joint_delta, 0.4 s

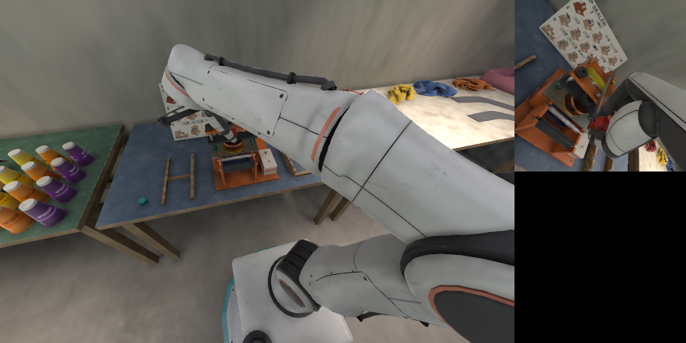R joints -29 -19 114 -59 72 16, 498 95 286, 3 -33 -94, 100 -3 5, 5, tips 23 49 175, 22 86 176, 9 64 88, -15 61 80, -31 59 73. Torso joints 336. Base. Head -15 50. Camera 15 137 658, 62 -17 -77, -26 -97 0

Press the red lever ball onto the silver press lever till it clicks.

R508500498507502488495t500523492i504478493m500500500r500500500l500500500 B500500500 E500500
